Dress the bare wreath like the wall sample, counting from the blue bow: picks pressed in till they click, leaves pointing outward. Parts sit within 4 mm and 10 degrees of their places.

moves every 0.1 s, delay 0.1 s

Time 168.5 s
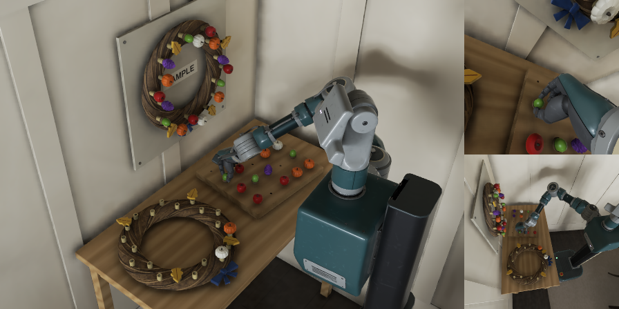C539 R494814610497600504448495585010t515529624i515565625m507544574r490540566l479539560e582728592

Rt501506499i501492499m500500498r500501498l501500498
Rt500506499m500500497r500500497l501500497
Rm500500497
Rt500506499m500500497r500500497l500500498
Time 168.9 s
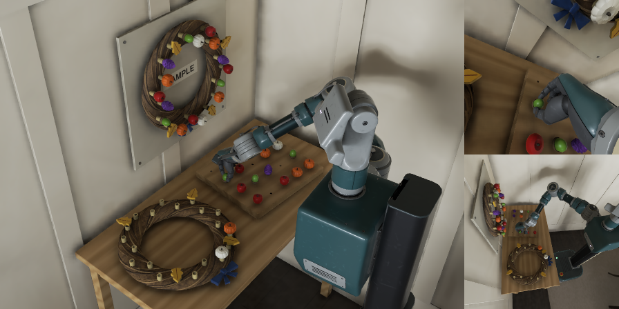C539 R494814610497600504448495585009t515529624i516563625m506544572r490540564l479539558e582728592

Rm500500497r500500497l500500498
Rm500500497l500500498
Rm500500497r500501498l500501498
R500499499
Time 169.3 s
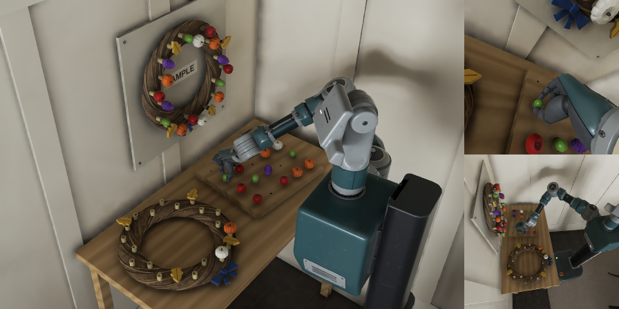C539 R494814610497600504448495585009t515529624i516563625m506544568r491540560l479539555e582728592

R500492499t501506499m500501498r499501499l500501499
R500482498
R500469497m500500499r499501499l500501499
R499459493500501500500
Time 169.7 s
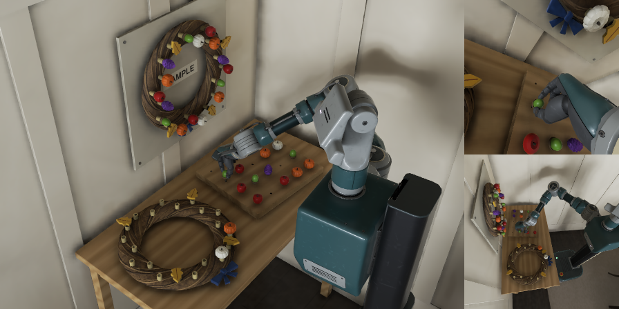C539 R494809610497600504448495585009t515529624i516563625m506545566r490541559l478541554e584726592

R498459478500504500500
R496466461500506499500e492485499
R494477447500507499500e481488499
R493486438500508499500e470490498
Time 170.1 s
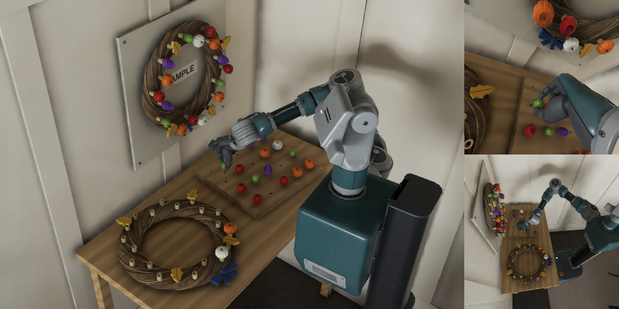C539 R493793599497600504454495589009t515529624i516563625m506544566r490542558l478541553e585721592

R493493434500508499500e461493496
R493496433500508499500e454495493
R494498436500508499500e452498490
R495501440500508499500e450501486
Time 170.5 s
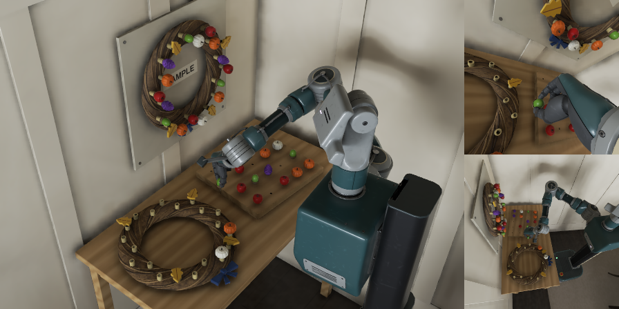C539 R490790572498600504464495593009t515529624i516563625m506544566r490542558l478541553e569718591

R496505453500506499500
R497508467500504499500
R499509483
R500509493
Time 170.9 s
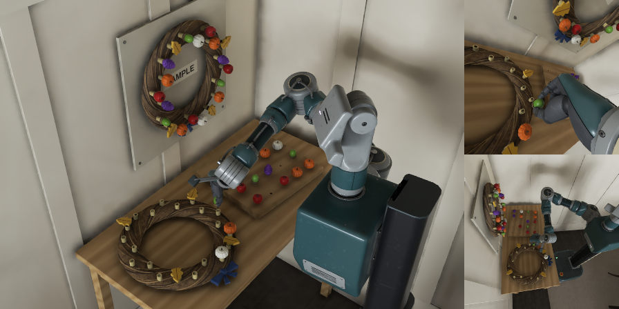C539 R488792555499600504472495596009t515529624i516563625m506544566r490542558l478541553e552720586

R500507499
R500505499
hold
hold
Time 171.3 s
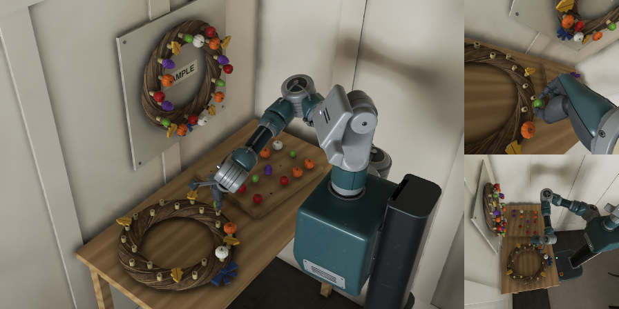C539 R488794554499600504472496596009t515529624i516563625m506544566r490542558l478541553e550722585

hold
R500510499
R500519499500500501500
R501523499e498510499
R501520499e497506499
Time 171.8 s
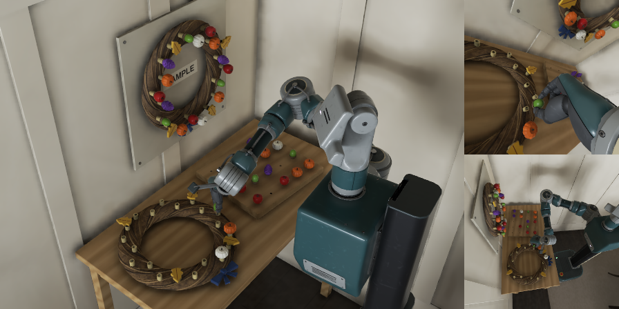C539 R488798554499600504472496596009t515529624i516563625m506544566r490542558l478541553e550724585

R501516498
R500513498
R500510499
R500508499
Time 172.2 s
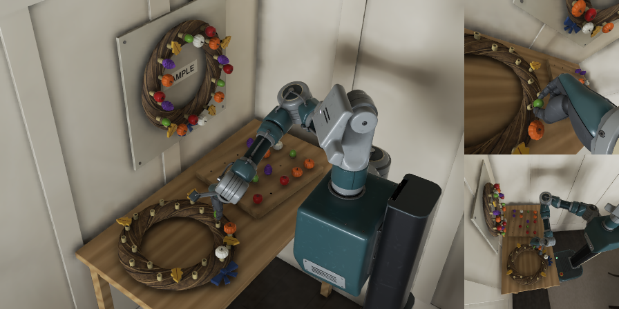C539 R488805554498600504472496596009t515529624i516563625m506544566r490542558l478541553e548728584

R501505499
hold
hold
hold
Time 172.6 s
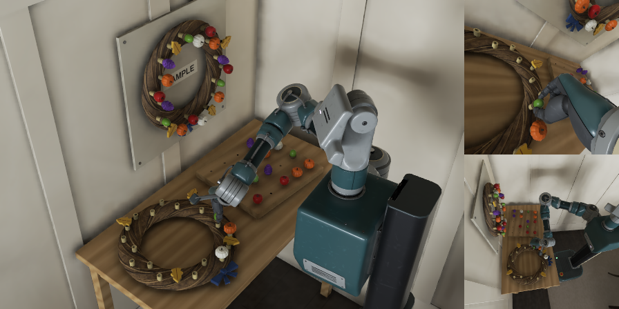C539 R488807554498600504472496596009t515529624i516563625m506544566r490542558l478541553e548729584

R500503499t501503499i500497499
R500505499t499500500i500499500
R500505498t500499500i500501500
R500503498t500498500i500502500
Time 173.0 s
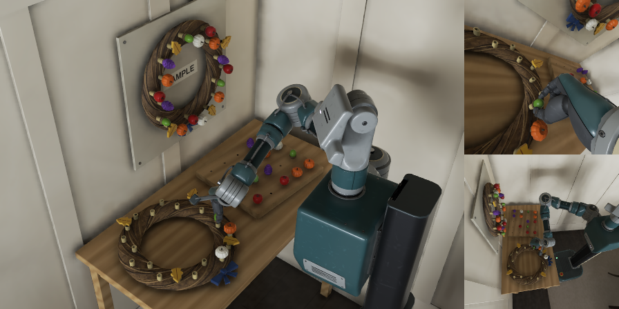C539 R488808554498600504472496596010t515529624i516563625m506544566r490542558l478541553e548729584

Rt500498500i500502500
R500499499t500497500i500503500
R501492498t500493500i500508500m500500502r500500502l500499502
R501485496r500498503l500499504
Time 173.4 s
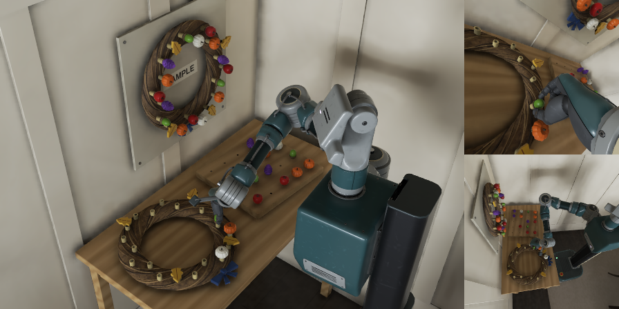C539 R488809554498600504472496596013t515527624i516566625m506544566r490542558l478541553e548730584

R502483492m500500506r501497504l500500503
R503486489m500500506r501498503l500500502e497489499
R504493487i499500500m500500505r500500502l500500502
R504499487m500500503r500501503l501498503
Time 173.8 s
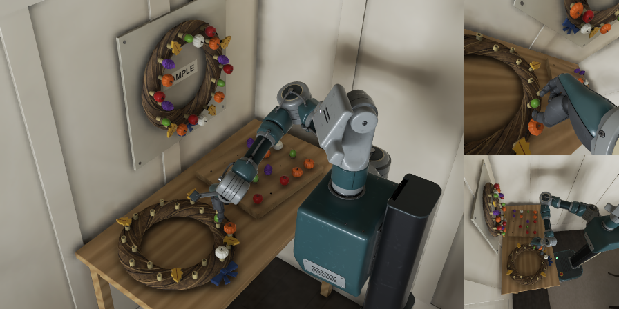C539 R489802552498600504472496596023t515521624i516573625m506544571r490539563l478541556e548727584

R503505490
R501508494l501500501
R501510497l500500501
R501510499r500500501
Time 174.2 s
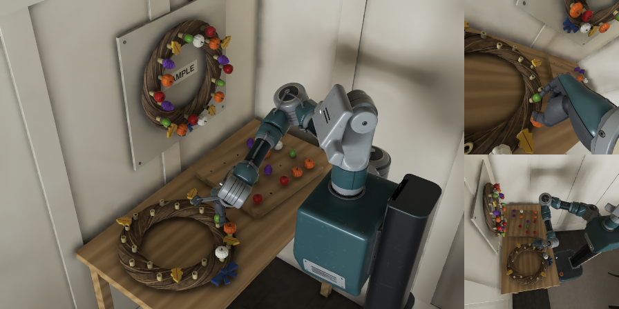C539 R490803548498600504472496596023t515520624i515573625m506544574r490540565l479539559e546728583

R501509499
R501510498
R501510498i501499500
hold
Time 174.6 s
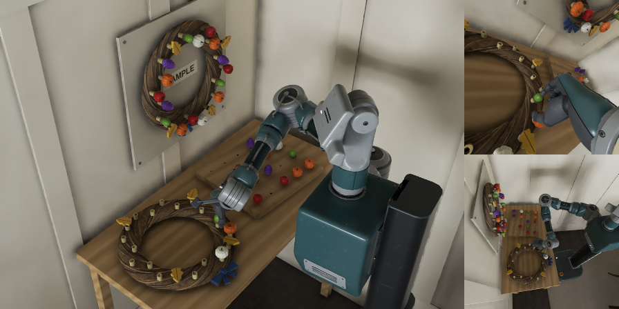C539 R489805548497600505472494596024t515520624i514575625m506544574r490540566l478539560e545729582

Ri501497500
Ri501495500
R503507497
R503509498i501494500
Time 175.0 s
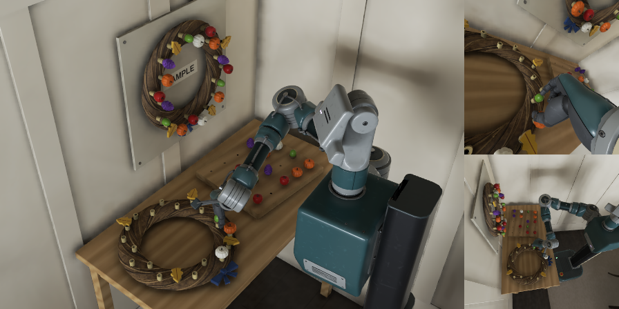C539 R489805548497600506472494596025t515520624i515577625m506544574r490540566l478539560e545729582

R503510498i501493500
Ri501492500
hold
Ri501492500
Ri501491500
R503507497t500497500i501495500
R501497498
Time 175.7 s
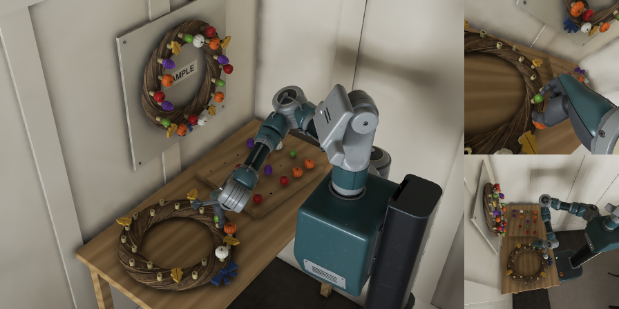C539 R489805549497600506472493596024t515520624i515576626m506544574r490540566l478539560e545730582

R500487501t500497500e506486504
R504481512e517482509
R510482524500499500500i499503500e531480515
R516488540500496500500i499505500e549482520
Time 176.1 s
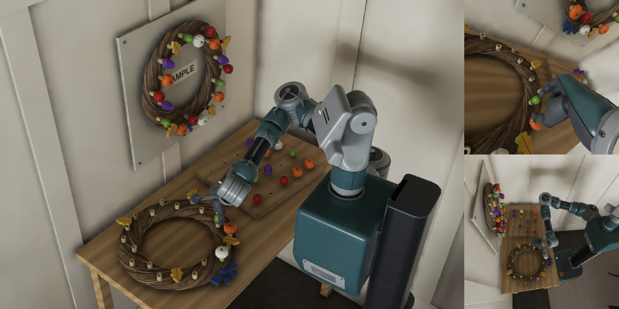C539 R490801550498600504472495596025t515517624i516571626m506544574r490540566l478539560e548726584

R520495552499493500500e564489520
R523498559499491500500e573490517
R524501559500489501500i500501500e573494510
R522504557500489501500
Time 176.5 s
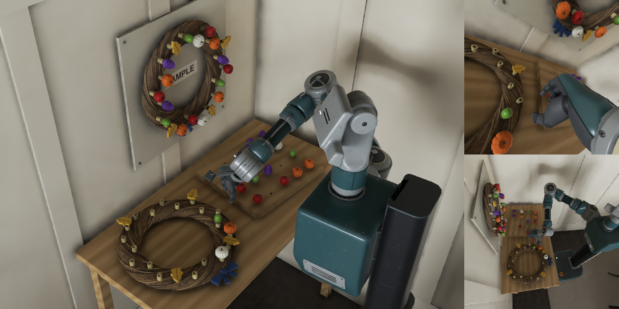C539 R498798572498600504463496593028t515517624i515576626m506544574r490540566l478539560e572721591

R520508552500490501500
R515511539501492501500
R510514525501495500500
R504513511
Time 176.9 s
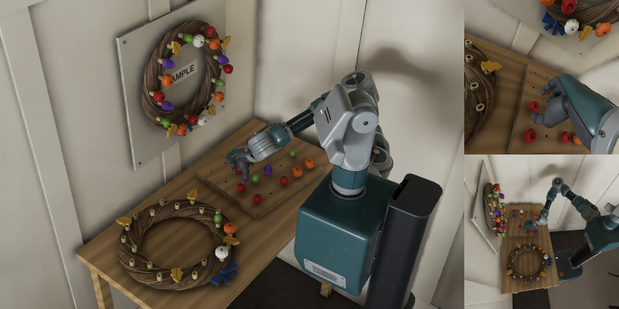C539 R506800594497600503450496587028t515517624i515576626m506544574r490540566l478539560e595722591

R501511502500499500500
R500507499
R500504499e504505500
hold
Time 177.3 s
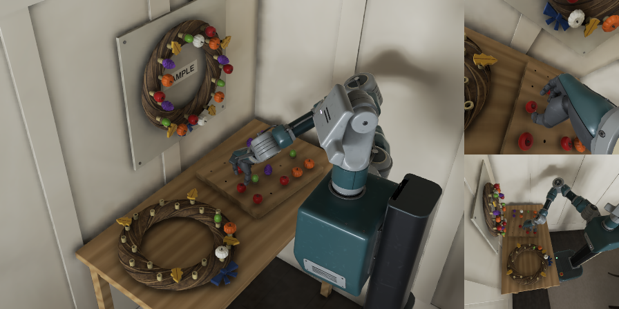C539 R507805597498600503448496585028t515517624i515576626m506544574r490540566l478539560e597724591

R501501499
hold
hold
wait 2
R500510498
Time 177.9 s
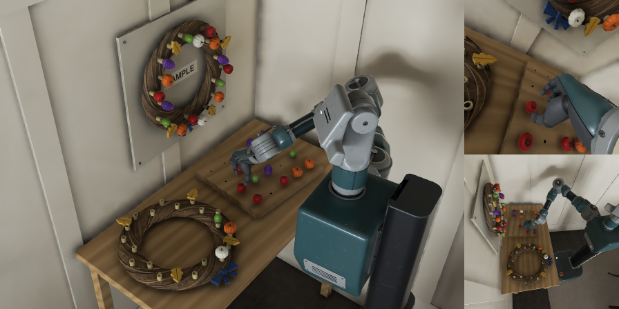C539 R507805597498600504448496585028t515517624i515576626m506544574r490540566l478539560e597725591

R501518498
R501520499
R500517499
R500513498
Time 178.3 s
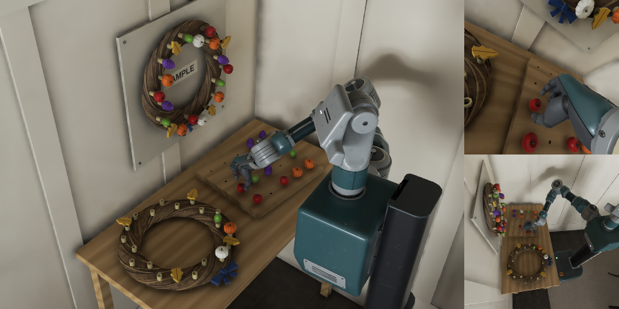C539 R508811597498600503448496585028t515517624i515576626m506544574r490540566l478539560e596727592

R500508498
R501504499
hold
hold
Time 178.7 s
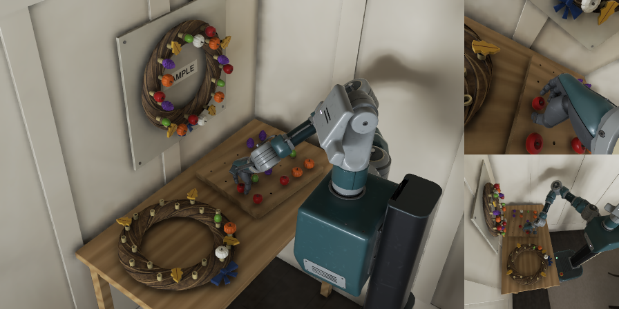C539 R507814597498600503448496585028t515517624i515576626m506544574r490540566l478539560e594729592

hold
Rt500505500i500494500
hold
Rt500505500i500494500
Rt500504500i500494500
Rt500504500
